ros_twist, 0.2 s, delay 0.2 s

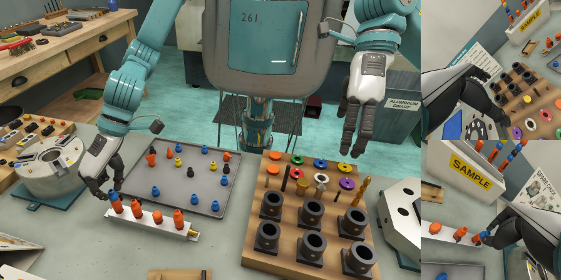R 567 -257 102, 0 0 -100, 92 -38 0, 6, tips 14 32 124, 16 61 126, 7 45 64. L 417 193 248, 0 0 -100, -100 0 0, 96, tips 15 12 123, 21 -106 124, 4 -106 125. Base. Camera 844 64 533, -74 -23 -63, -28 96 -2

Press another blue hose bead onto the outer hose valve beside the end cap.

right_twist: {linear: {x: -0.084, y: 0.148, z: 0.017}, angular: {x: 0.00, y: 0.00, z: 0.00}}
right_gripper: {position: 0.018}
right_thumb: {thumb_x: 0.005, thumb_y: 0.000, thumb_z: 0.000}
right_index: {index_x: 0.004, index_y: -0.002, index_z: 0.005}
right_middle: {middle_x: -0.005, middle_y: 0.005, middle_z: 0.015}
left_twist: {linear: {x: 0.000, y: 0.000, z: 0.000}, angular: {x: 0.00, y: 0.00, z: 0.00}}
left_gripper: {position: 0.096}
left_thumb: {thumb_x: 0.000, thumb_y: 0.000, thumb_z: 0.000}
left_index: {index_x: 0.000, index_y: 0.000, index_z: 0.000}
left_middle: {middle_x: 0.000, middle_y: 0.000, middle_z: 0.000}
cmd_vel: {linear: {x: 0.000, y: 0.000}, angular: {z: 0.00}}
